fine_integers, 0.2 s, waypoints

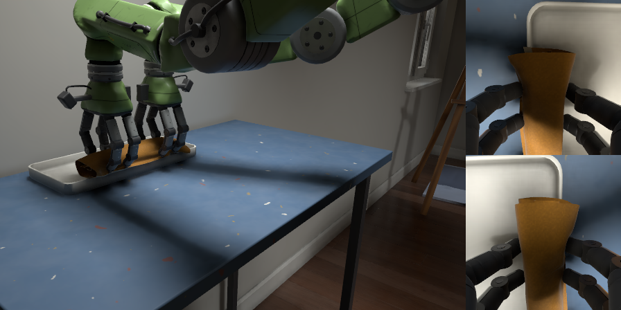R 564 -73 904, 2 -1 -100, -98 18 -2, 37, tips 18 -26 147, 18 26 146, -18 26 146, -18 -26 147. L 583 53 905, 2 0 -100, 98 -18 2, 37, tips 19 26 147, 18 -27 146, -18 -27 146, -18 26 147. Base. Camera 41 583 1148, 44 -84 -30, -88 -47 3
56353,-7267,90393,-20088,23995,-280,3657,1838,-2628,14738,1842,2629,14591,-1842,2615,14642,-1842,-2648,14673,58345,5341,90455,23997,20036,217,3707,1853,2631,14722,1842,-2676,14645,-1842,-2691,14603,-1842,2588,14729,0,0,0

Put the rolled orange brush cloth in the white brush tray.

59181,-7926,89186,-20025,24055,-331,2160,1858,-871,14109,1842,692,13978,-1842,492,13906,-1842,-252,13894,61441,4859,89243,23950,20045,351,2262,1865,914,14196,1842,-580,13999,-1842,-684,14009,-1842,172,13911,17,-6,0
